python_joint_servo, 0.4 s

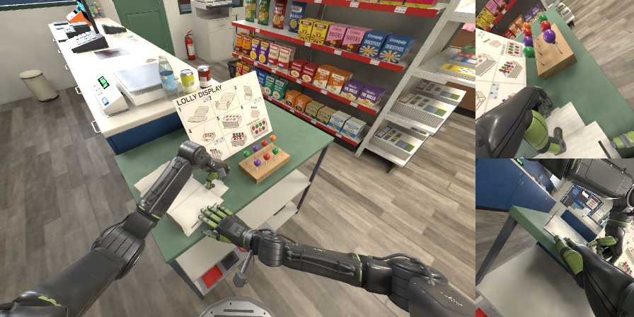R joints 31 30 -81 106 -3 -32 45, 357 63 731, 22 30 -93, 55 75 37, 30, tips 55 104 75, 27 143 97, 5 154 101, -17 145 98, -40 123 85. L joints 36 12 -31 81 32 -79 -8, 538 89 787, -13 10 -99, -78 60 16, 28, tips 16 -17 107, 16 -77 108, 6 -43 75, -10 -40 66, -22 -39 60. Torso joints 411. Base. Camera 99 0 1382, 70 2 -72, 2 -100 0
right.servo_j([0.533, 0.516, -1.415, 1.852, -0.045, -0.560, 0.780])
right.gripper.move(0.030)
right.move_thumb(0.055, 0.104, 0.075)
right.move_index(0.027, 0.143, 0.097)
right.move_middle(0.005, 0.154, 0.101)
right.move_ring(-0.017, 0.145, 0.098)
right.move_little(-0.040, 0.123, 0.085)
left.servo_j([0.632, 0.215, -0.547, 1.419, 0.558, -1.387, -0.137])
left.gripper.move(0.028)
left.move_thumb(0.016, -0.017, 0.107)
left.move_index(0.016, -0.077, 0.108)
left.move_middle(0.006, -0.043, 0.075)
left.move_ring(-0.010, -0.040, 0.066)
left.move_little(-0.022, -0.039, 0.060)
torso.move(0.411)
base.move(0.000, 0.000, 0.000)

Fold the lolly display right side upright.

right.servo_j([0.595, 0.488, -1.483, 1.807, 0.078, -0.641, 0.751])
right.gripper.move(0.015)
right.move_thumb(0.056, 0.104, 0.075)
right.move_index(0.026, 0.132, 0.108)
right.move_middle(0.006, 0.126, 0.123)
right.move_ring(-0.017, 0.137, 0.106)
left.servo_j([0.624, 0.216, -0.549, 1.409, 0.557, -1.371, -0.143])
left.move_ring(-0.010, -0.040, 0.065)
left.move_little(-0.021, -0.039, 0.060)
